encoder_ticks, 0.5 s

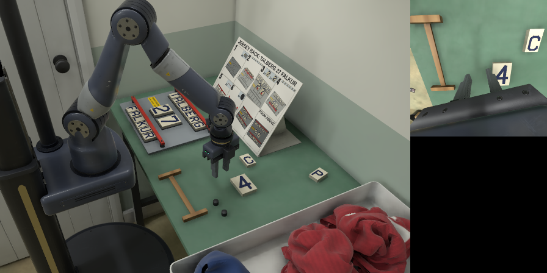R joints 36 35 97 1 48 -141, 396 -241 77, 0 1 -100, 97 25 1, 36. Torso joints 480. Base. Camera -65 -1043 925, 36 71 -61, 89 -45 0
2458,2450,3152,2060,2593,441,36,480,0,0,2048

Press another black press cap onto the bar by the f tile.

2605,2504,3063,2053,2628,299,36,480,0,0,2048
